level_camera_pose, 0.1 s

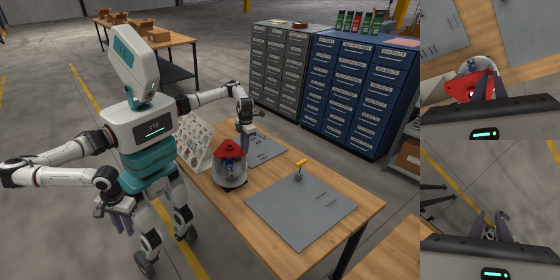R -343 761 563, 0 100 0, -96 0 27, 30. L 142 764 1033, 0 100 0, 39 0 -92, 19. Base. Camera 1789, -3 56 83, 100 5 0
R414690391500600500404500527030 L536691508500600500539500408019 B500500500

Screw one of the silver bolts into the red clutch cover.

L536691508500600500579500439019
